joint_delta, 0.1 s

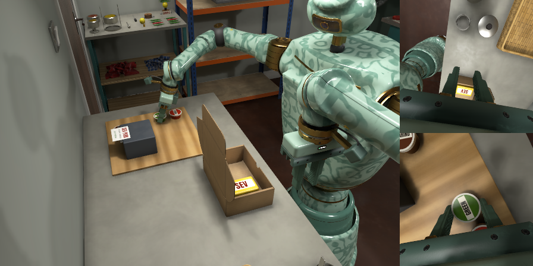R joints 106 80 -106 109 93 -81 82, 496 -457 890, 31 -14 -94, -41 -91 0, 51. L joints 118 58 -77 117 -123 140 -89, 412 262 1102, 1 -1 -100, 99 -14 1, 28. Torso joints 261. Base. Camera 803 606 1575, -33 -74 -58, -90 44 -4

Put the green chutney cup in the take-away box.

R521504516514532456514499 L500501500501500500500500 B500500500
